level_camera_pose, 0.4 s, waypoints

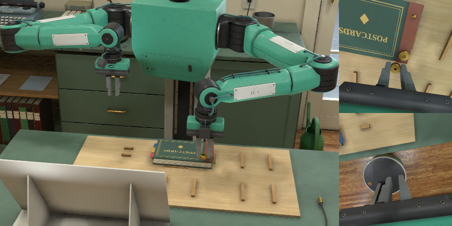R -183 761 1648, 0 100 1, -99 0 11, 15. L 121 847 1385, 0 100 0, 99 0 -10, 21. Base. Camera 915, 1 45 89, 100 -2 0
R454690662500600501401500511015 L530712596500600500599500490021 B500500500

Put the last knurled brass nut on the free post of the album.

L534711610500600499581500559000
